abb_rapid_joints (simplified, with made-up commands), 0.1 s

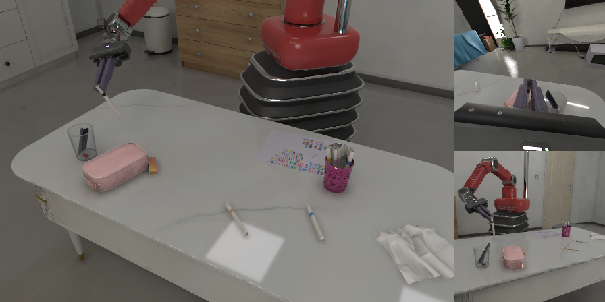R joints -2 69 62 84 58 -106, 820 255 249, 32 85 -42, 84 -46 -29, 11. Camera 730 1416 765, -22 -79 -57, -96 27 -1
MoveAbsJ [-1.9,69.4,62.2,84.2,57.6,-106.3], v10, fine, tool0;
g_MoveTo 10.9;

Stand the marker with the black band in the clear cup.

MoveAbsJ [-1.9,68.1,68.0,106.2,55.7,-129.2], v1000, fine, tool0;
g_MoveTo 0.0;
